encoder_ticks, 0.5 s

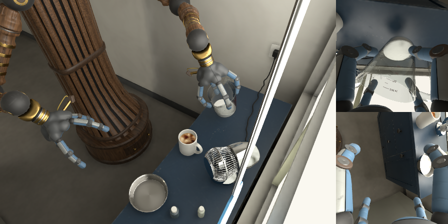R joints -74 -43 94 122 66 -86 57, 549 -453 152, 44 33 -83, 65 -76 4, 195, tips 0 -110 179, 109 0 179, 0 109 179, -109 0 179. L joints 17 64 -71 75 38 -84 11, 895 32 164, 43 4 -90, -70 64 -31, 121, tips 0 67 179, 60 2 179, 0 -73 178, -66 1 179. Torso joints 364. Camera 1169 -650 900, -43 50 -75, 81 59 -7
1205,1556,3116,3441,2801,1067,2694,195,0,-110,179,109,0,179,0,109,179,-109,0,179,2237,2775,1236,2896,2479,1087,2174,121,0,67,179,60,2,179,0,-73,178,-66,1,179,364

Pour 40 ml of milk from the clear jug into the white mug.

1207,1557,3115,3439,2800,1068,2692,195,0,-110,179,109,0,179,0,109,179,-109,0,179,2381,2691,1291,2972,2485,1130,2250,106,0,52,176,40,3,174,-2,-55,177,-43,4,174,365
